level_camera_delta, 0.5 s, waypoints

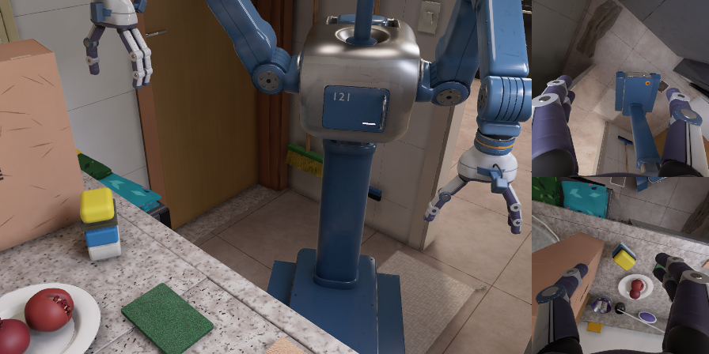R -284 311 896, -8 100 -3, 89 6 -45, 95, tips 0 -56 148, 12 56 148, -12 56 148. L 381 525 719, 0 100 0, -98 0 18, 126, tips 0 75 145, 12 -74 147, -12 -74 147. Camera 1584, 0 52 85, 100 0 0

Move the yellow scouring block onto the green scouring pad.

R471619417479561517506t500496497i500503499m500503499 L500500500500500500500
